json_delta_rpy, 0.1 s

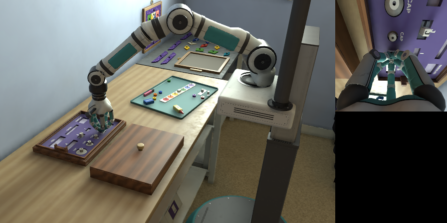R 662 240 43, -1 -3 -100, 63 -78 2, 10, tips 0 -12 145, 11 -4 146, 7 10 145, -9 12 146, -11 -4 143. Base. Camera -74 1402 866, 30 -83 -48, -93 -37 4

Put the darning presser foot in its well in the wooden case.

{"arm": {"position": {"x": -0.1, "y": 0.3, "z": -2.4}, "grip": 0.00, "middle": {"middle_x": -0.2, "middle_y": -0.9, "middle_z": -1.2}, "ring": {"ring_x": 1.2, "ring_y": -0.4, "ring_z": -1.0}}}
